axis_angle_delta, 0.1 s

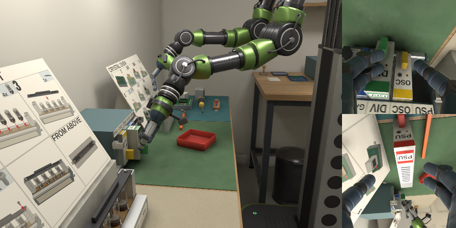R 595 60 1001, -1 49 -87, -100 0 1, 70, tips 0 -44 146, 12 43 146, -12 43 146. L 587 485 936, 47 0 -88, 0 100 0, 42, tips 0 30 146, 12 -29 146, -12 -29 147. Base. Camera 378 1277 1286, 15 -94 -31, -99 -15 -2

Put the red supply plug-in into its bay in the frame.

right position: 0.1 0.0 0.0; gripper: 7.0; thumb: 0.0 0.0 0.0; index: 0.0 0.0 0.0; middle: 0.0 0.0 0.0
left position: 2.6 0.0 0.0; rotation: 0.83 -0.31 0.46 0.1; gripper: 4.2; thumb: 0.0 0.0 0.0; index: 0.0 0.0 0.0; middle: 0.0 0.0 0.0
base: 0.0 0.0 0.0
